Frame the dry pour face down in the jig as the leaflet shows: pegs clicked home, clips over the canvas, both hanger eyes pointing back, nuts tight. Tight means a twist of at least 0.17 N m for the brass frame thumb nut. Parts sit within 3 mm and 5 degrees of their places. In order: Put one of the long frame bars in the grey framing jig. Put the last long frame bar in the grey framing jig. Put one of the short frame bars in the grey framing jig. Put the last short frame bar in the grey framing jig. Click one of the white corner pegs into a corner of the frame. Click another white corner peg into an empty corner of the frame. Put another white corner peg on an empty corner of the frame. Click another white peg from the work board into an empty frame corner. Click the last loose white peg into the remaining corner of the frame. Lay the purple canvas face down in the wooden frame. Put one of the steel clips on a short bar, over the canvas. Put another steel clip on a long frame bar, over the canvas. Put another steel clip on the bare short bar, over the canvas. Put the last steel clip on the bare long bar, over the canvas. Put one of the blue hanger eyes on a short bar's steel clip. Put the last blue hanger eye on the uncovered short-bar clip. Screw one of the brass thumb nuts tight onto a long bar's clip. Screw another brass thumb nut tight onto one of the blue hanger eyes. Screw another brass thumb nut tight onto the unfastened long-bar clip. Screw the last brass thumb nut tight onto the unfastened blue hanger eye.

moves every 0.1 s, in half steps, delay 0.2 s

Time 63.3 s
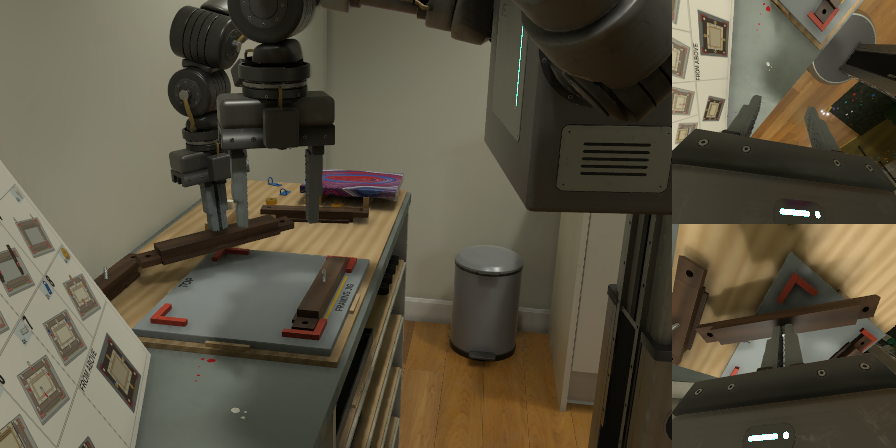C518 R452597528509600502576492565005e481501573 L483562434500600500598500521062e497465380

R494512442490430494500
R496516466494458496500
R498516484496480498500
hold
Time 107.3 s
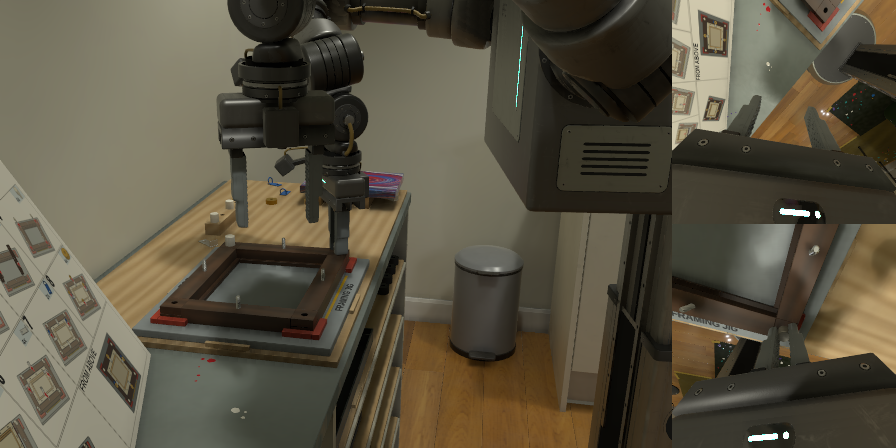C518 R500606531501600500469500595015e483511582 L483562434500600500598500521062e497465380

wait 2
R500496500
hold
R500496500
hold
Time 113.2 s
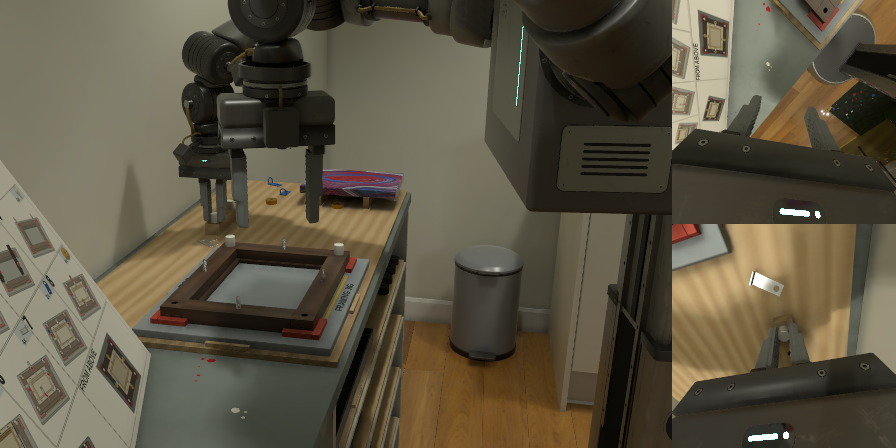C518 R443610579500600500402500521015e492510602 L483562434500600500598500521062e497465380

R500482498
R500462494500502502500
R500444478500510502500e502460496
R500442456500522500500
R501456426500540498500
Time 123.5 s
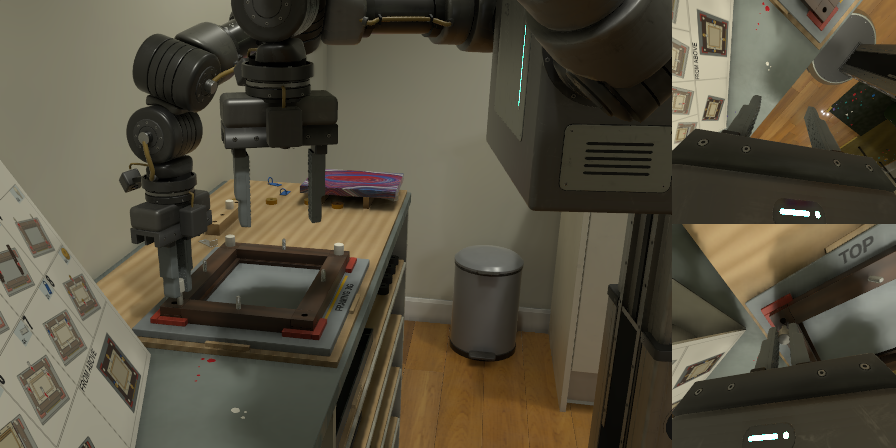C518 R445604482502600498545501589015e481514528 L483562434500600500598500521062e497465380

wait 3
R500518500
R500510500
R500502500
R502494500
R502492500
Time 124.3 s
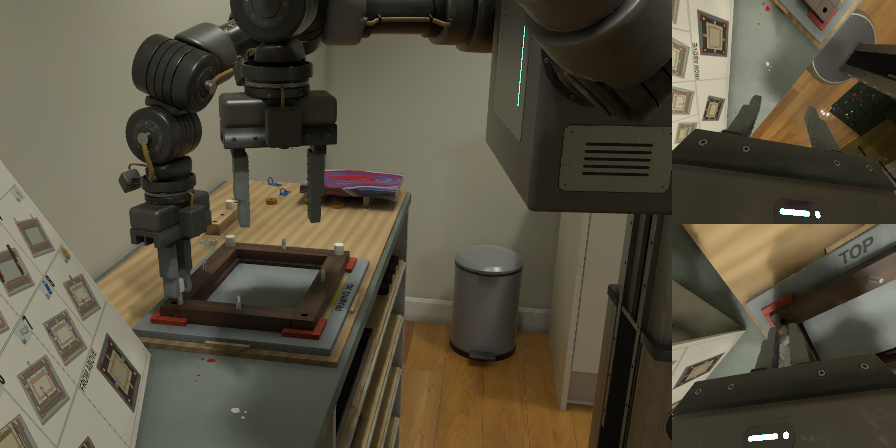C518 R445604482502600498545500589015e481515528 L483562434500600500598500521062e497465380

hold
hold
hold
hold
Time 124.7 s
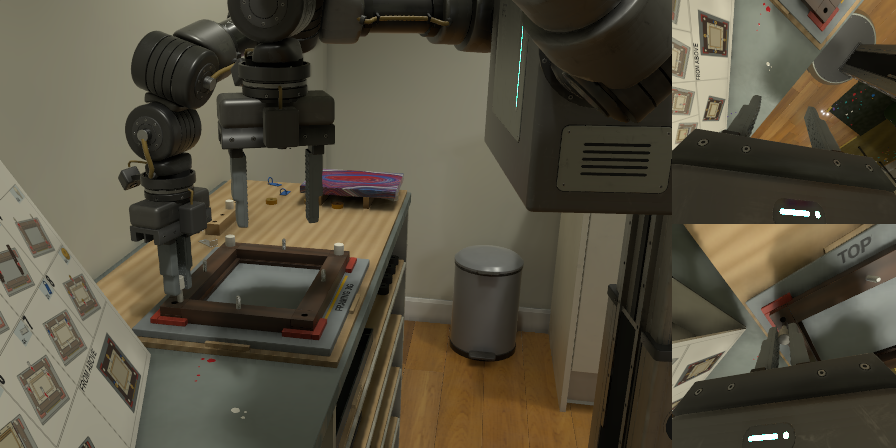C518 R445603482503600498545500589015e481514528 L483562434500600500598500521062e497465380

hold
hold
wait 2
R500498500
hold
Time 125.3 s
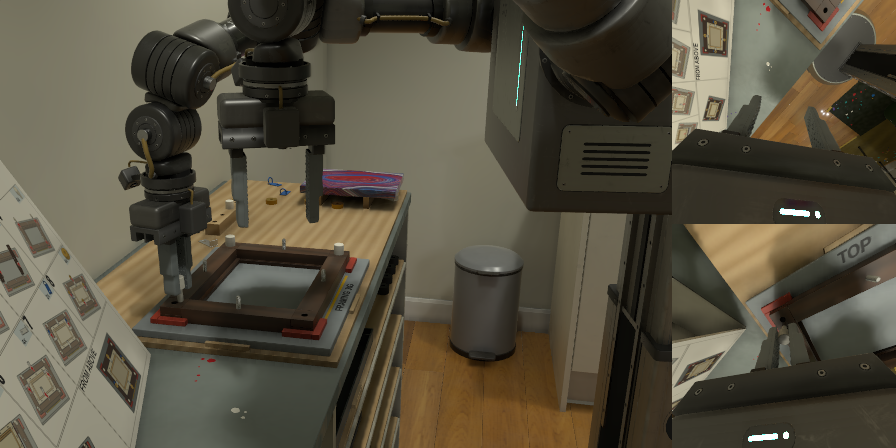C518 R445603482503600498545500589015e481514528 L483562434500600500598500521062e497465380

R500498500
R500498502
hold
hold
R500500500
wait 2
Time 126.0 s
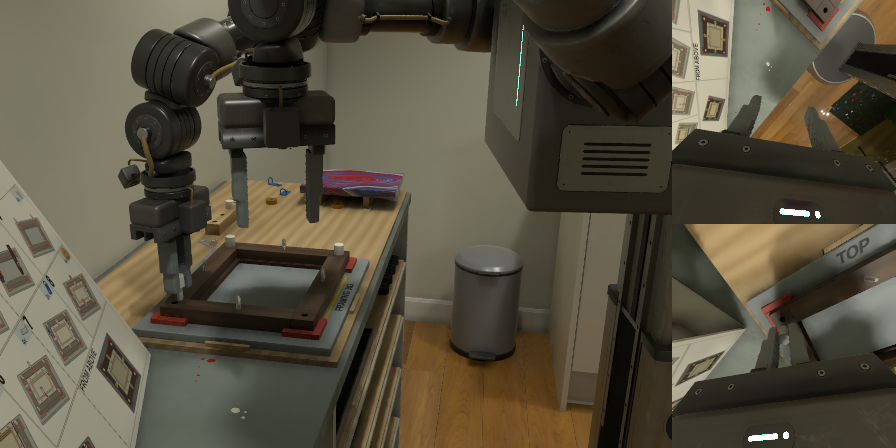C518 R445602482503600498545500589015e481513528 L483562434500600500598500521062e497465380

hold
hold
R500498500
R500496500
R500496500
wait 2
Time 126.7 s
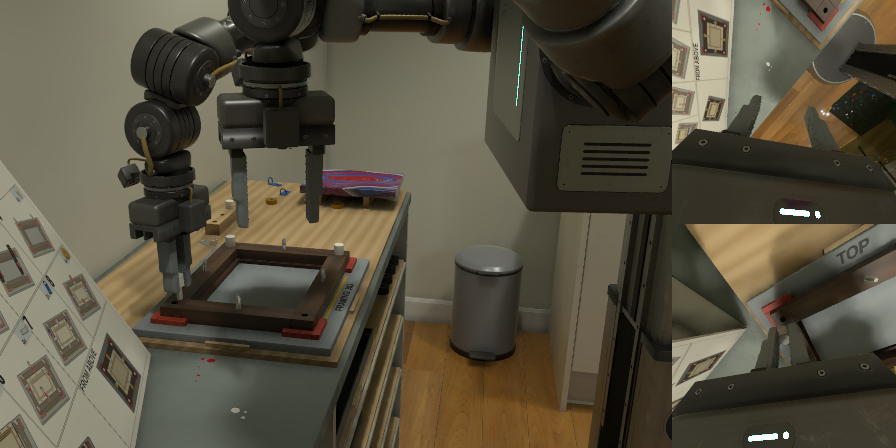C518 R445602482503600498545500589015e481513528 L483562434500600500598500521062e497465380

R500502500
R500504500
R502510500
R502514500
R500518500
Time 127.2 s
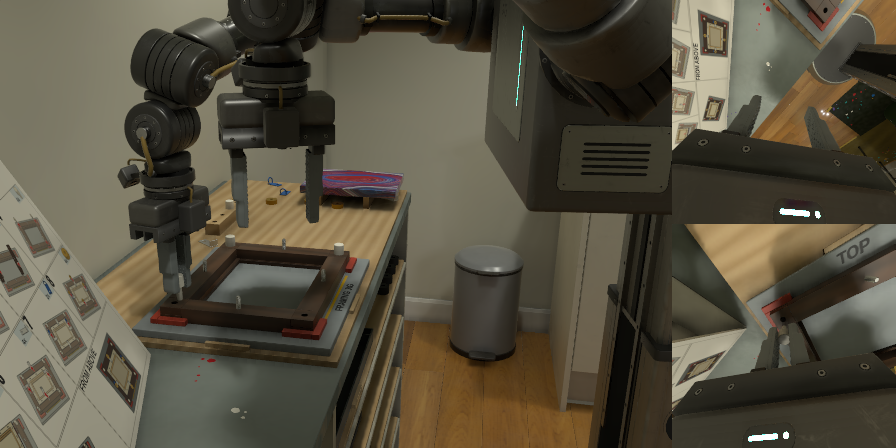C518 R445602482503600498545500589015e481513528 L483562434500600500598500521062e497465380

R500518500
R500522500
R500524500
R500526500
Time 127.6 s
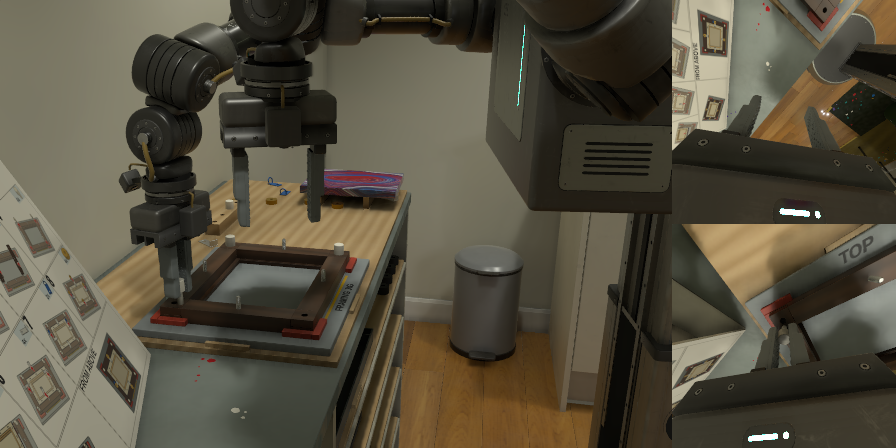C518 R445604482502600498545501589015e481515528 L483562434500600500598500521062e497465380

hold
hold
hold
hold
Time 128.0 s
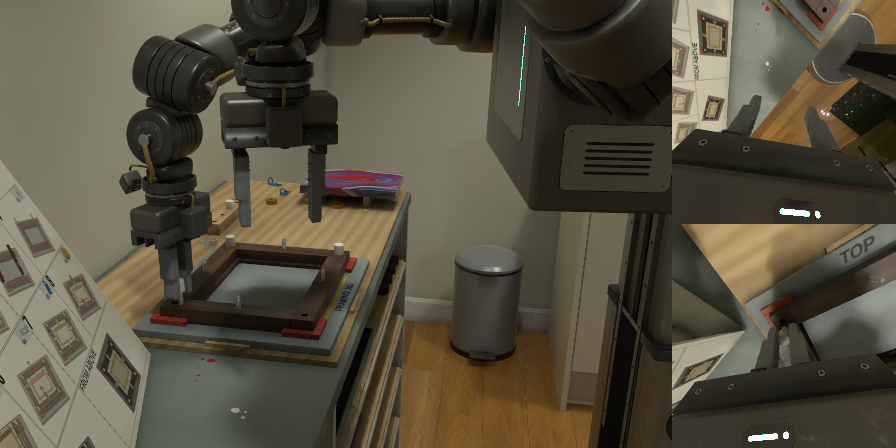C518 R445604482502600498545501589015e481515528 L483562434500600500598500521062e497465380

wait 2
R500516500
R500510500
R500502500
R500494500
R500492500
hold
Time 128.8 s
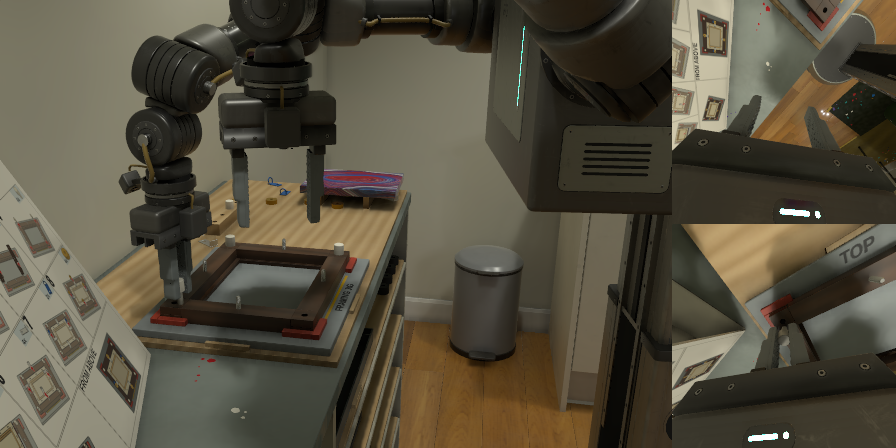C518 R445604482503600498545500589015e481515528 L483562434500600500598500521062e497465380

hold
hold
hold
hold
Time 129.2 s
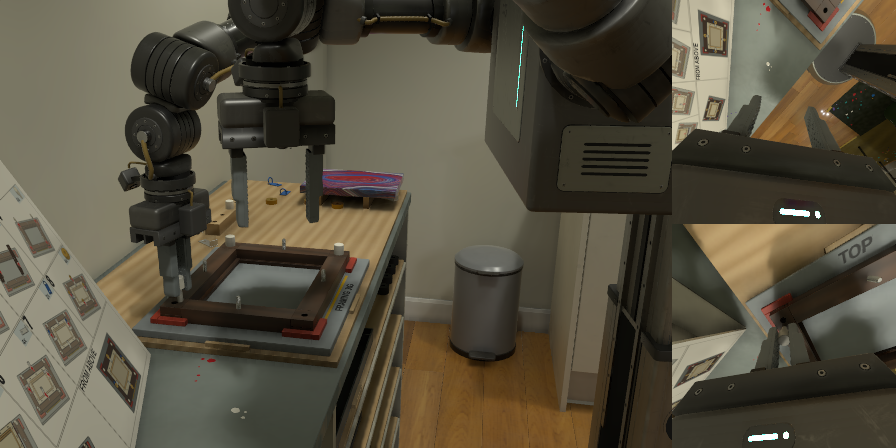C518 R445603482503600498545500589015e481514528 L483562434500600500598500521062e497465380

hold
hold
R502498502
R500496502
hold
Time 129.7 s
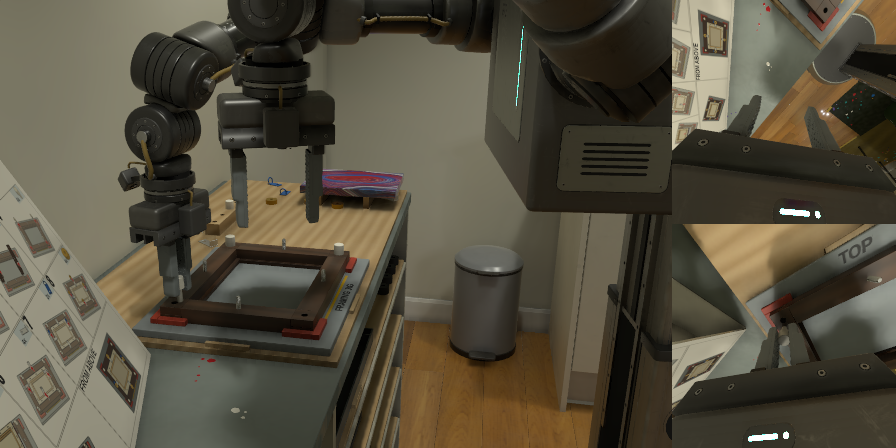C518 R445603482503600498545500589015e481514528 L483562434500600500598500521062e497465380

hold
hold
hold
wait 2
R502494500
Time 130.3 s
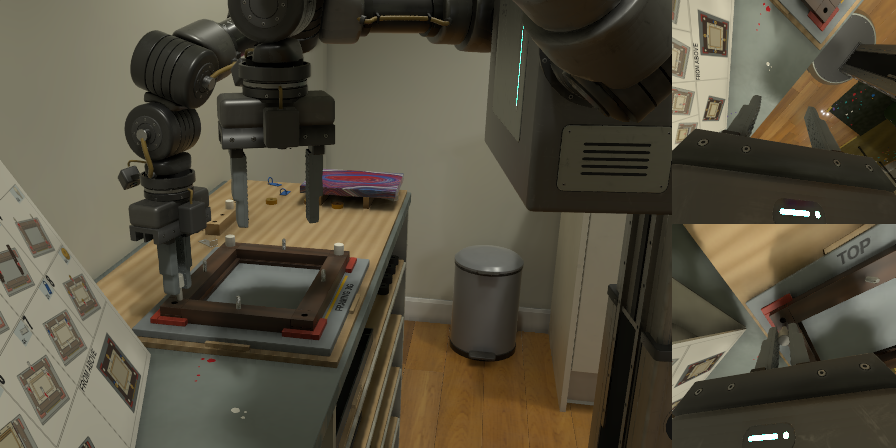C518 R445603483503600498545500589015e481514528 L483562434500600500598500521062e497465380

R502486500
R500480500
R500478500
R500486500
hold
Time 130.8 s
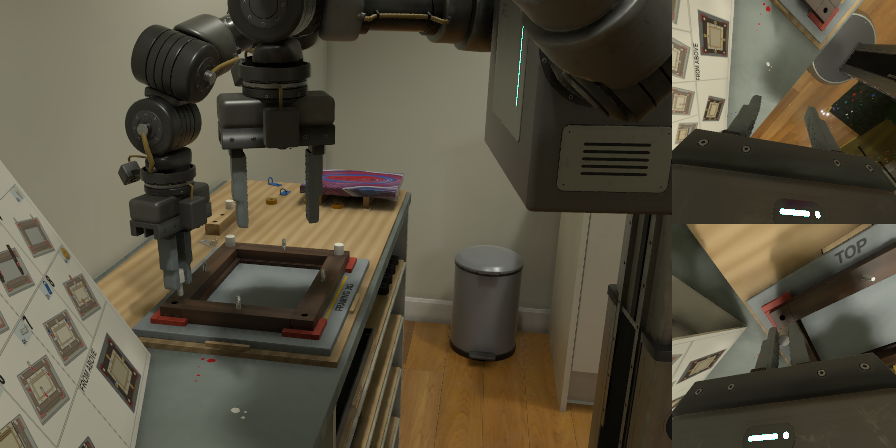C518 R445600482503600498545500589015e481511529 L483562434500600500598500521062e497465380

hold
R500504500
R500508500
R500514500
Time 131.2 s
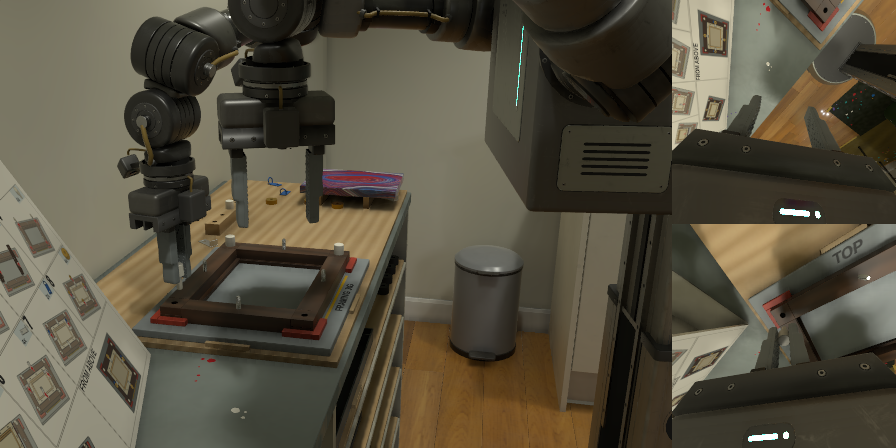C518 R445599482503600498545500589015e481511529 L483562434500600500598500521062e497465380

R500518500
R500520500
R500520500
R500520500
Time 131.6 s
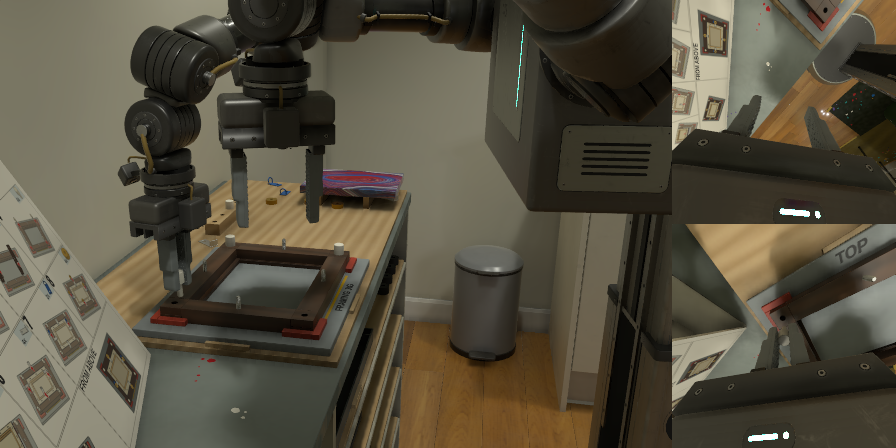C518 R445602482503600498545500589015e481513528 L483562434500600500598500521062e497465380

R502520500
R500520500
R500526500
hold
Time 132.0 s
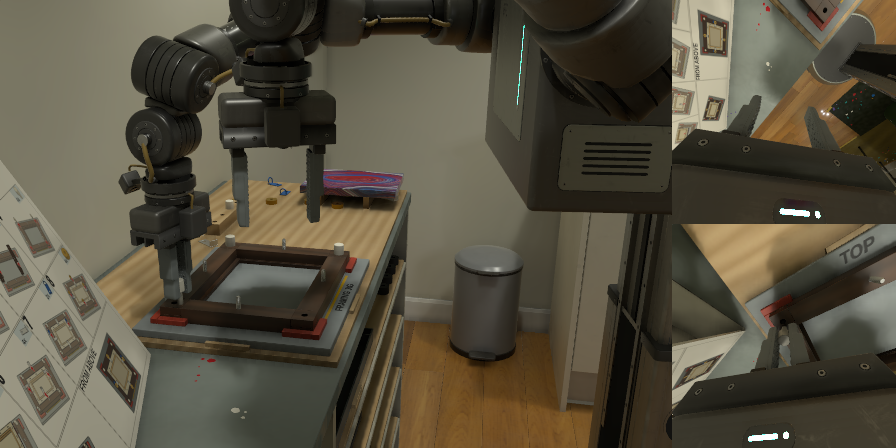C518 R445604482502600498545501589015e481515528 L483562434500600500598500521062e497465380

hold
hold
hold
hold
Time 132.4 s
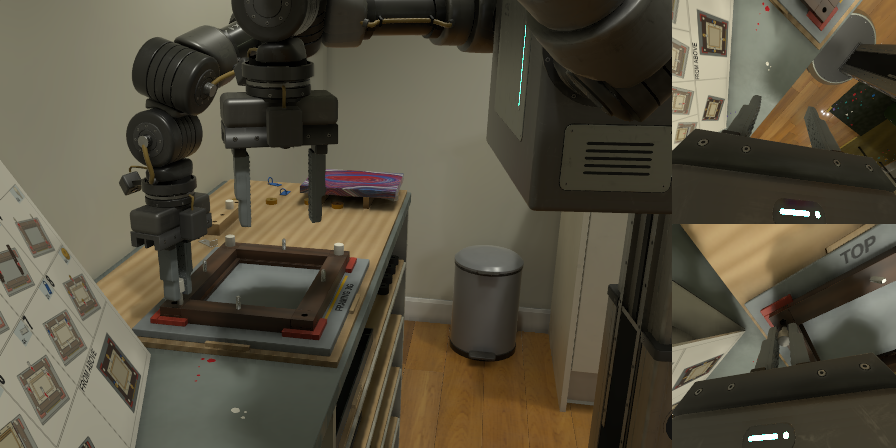C518 R445605482502600498545501589015e481516527 L483562434500600500598500521062e497465380

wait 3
R502516500
R502510500
R502502500
R502494500
R502492500
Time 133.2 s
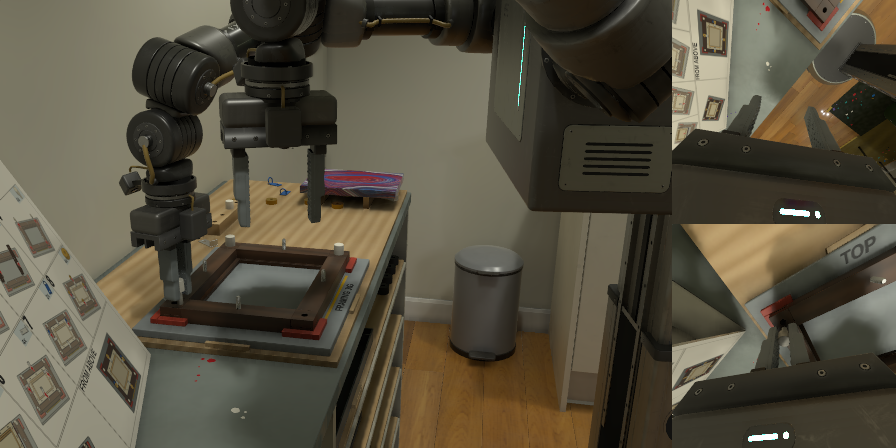C518 R445605482502600498545501589015e481515528 L483562434500600500598500521062e497465380

hold
hold
hold
hold
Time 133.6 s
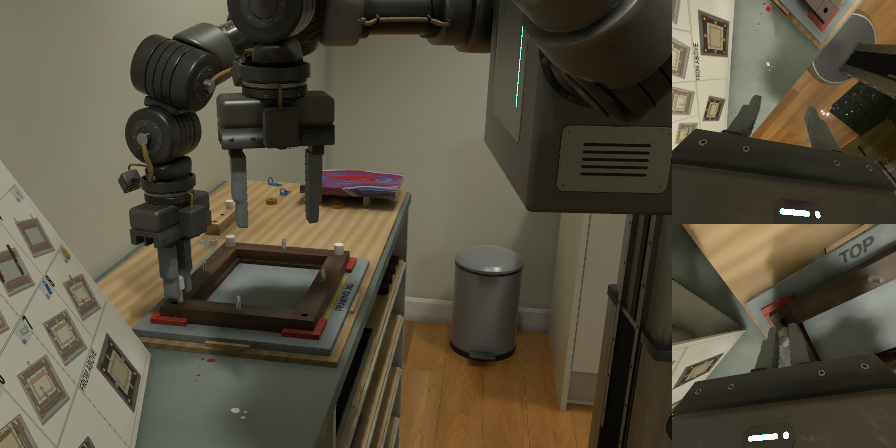C518 R445604482503600498545500589015e481515528 L483562434500600500598500521062e497465380

hold
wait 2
R500498500
R500496500
hold
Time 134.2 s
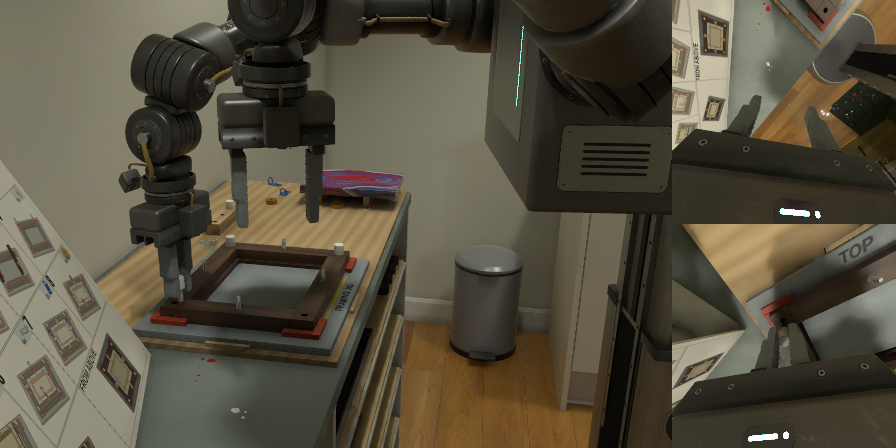C518 R445604482503600498545500589015e481515528 L483562434500600500598500521062e497465380

hold
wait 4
R500496502
R500492502
R500486500
